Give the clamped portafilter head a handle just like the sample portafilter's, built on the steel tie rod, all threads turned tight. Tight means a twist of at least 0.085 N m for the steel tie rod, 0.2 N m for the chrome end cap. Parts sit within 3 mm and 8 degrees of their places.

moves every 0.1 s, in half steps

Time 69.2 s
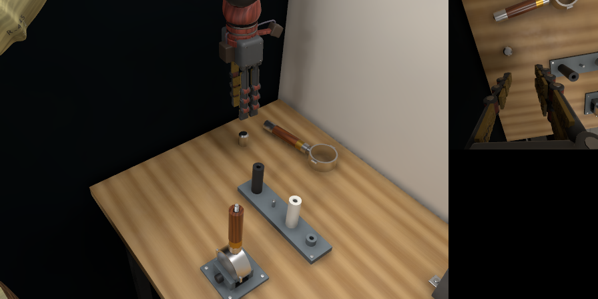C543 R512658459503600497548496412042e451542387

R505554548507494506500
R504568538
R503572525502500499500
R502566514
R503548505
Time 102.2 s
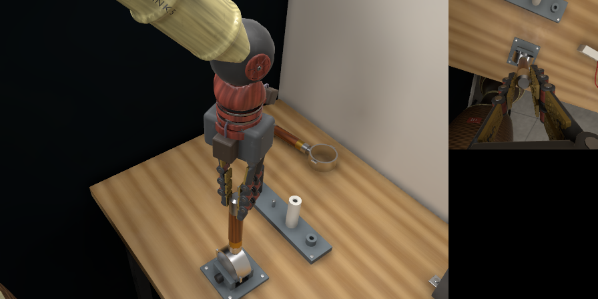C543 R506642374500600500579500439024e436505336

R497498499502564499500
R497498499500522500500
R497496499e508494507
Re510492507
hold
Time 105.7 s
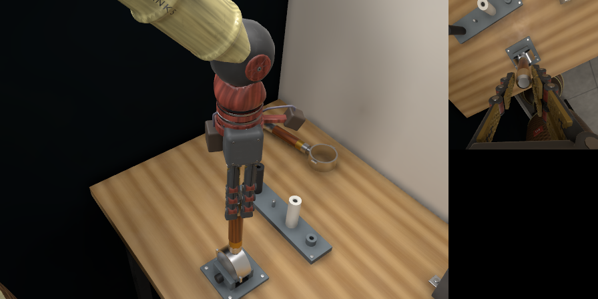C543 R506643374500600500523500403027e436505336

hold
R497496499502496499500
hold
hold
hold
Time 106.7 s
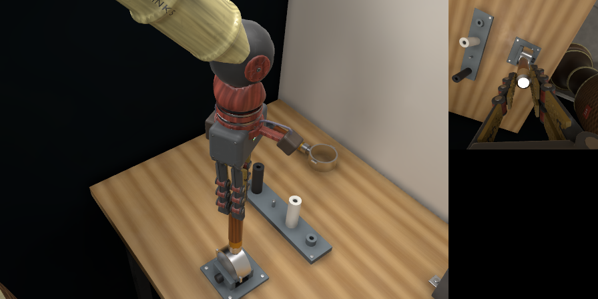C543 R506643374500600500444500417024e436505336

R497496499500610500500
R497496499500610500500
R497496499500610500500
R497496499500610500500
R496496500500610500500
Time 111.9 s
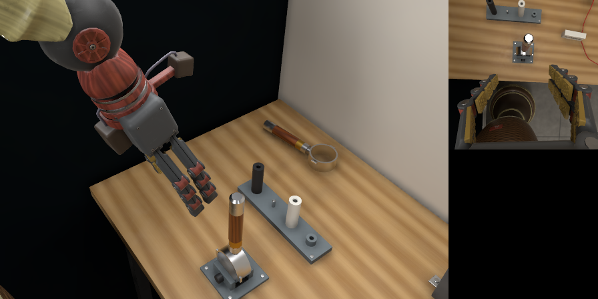C543 R485619362527595515565493425090e392493311

hold
hold
R498496496
hold
R501496497
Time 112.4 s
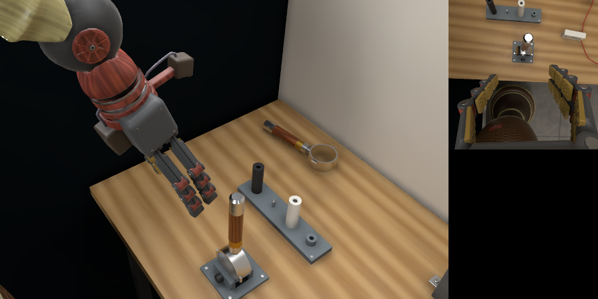C543 R485619362527595515565493425090e391493311

hold
hold
hold
hold
hold
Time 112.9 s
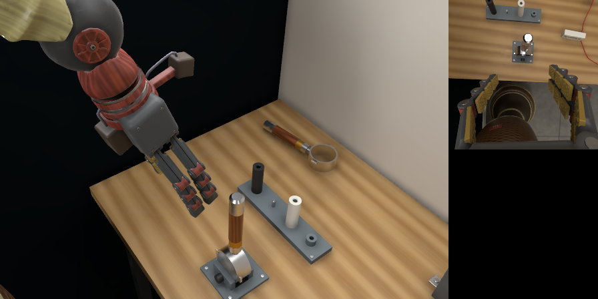C543 R485619362527595515565493425090e391493311

hold
hold
hold
hold
hold
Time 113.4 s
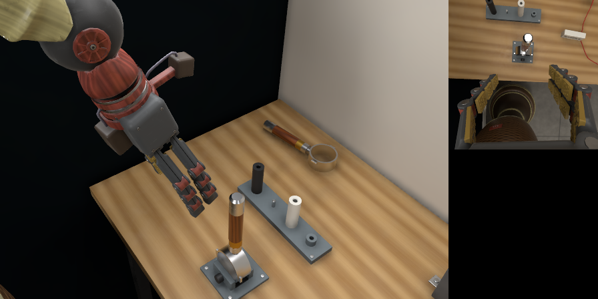C543 R485619362527595515565493425090e391493311

done
